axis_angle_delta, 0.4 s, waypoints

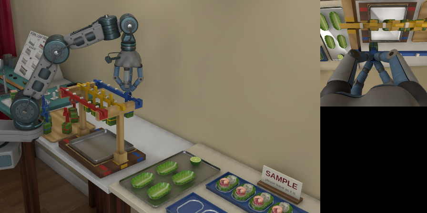R 619 -108 316, 0 0 -100, 38 92 0, 9, tips 0 -14 156, 15 0 157, 0 14 157, -15 0 156. Base. Camera 234 -1571 879, 31 87 -39, 95 -32 3

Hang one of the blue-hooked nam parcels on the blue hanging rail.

position: 0.0 0.0 -0.9; rotation: 0.15 -0.98 -0.12 0.2; gripper: 1.8; thumb: 0.0 -0.5 0.0; index: 0.5 0.0 0.0; middle: 0.0 0.5 0.0; ring: -0.5 0.0 0.0
base: 0.0 0.0 0.0
